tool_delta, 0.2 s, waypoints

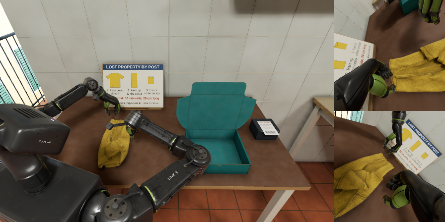R -187 669 690, -2 100 5, -29 -6 96, 24, tips 15 27 124, 21 66 126, 4 66 125, -13 67 121, -28 69 110. L -338 679 892, -14 99 -4, -93 -15 -34, 24, tips 15 -27 124, 21 -66 125, 4 -66 125, -13 -67 122, -27 -69 110. Base. Camera 1572, 0 60 80, 100 1 0

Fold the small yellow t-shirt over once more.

R495500497499501496499t500500500i500500500m500500500r500500500l500500500 L500503496501501498499t500500500i500499500m500500500r500500500l500500500 B500500500
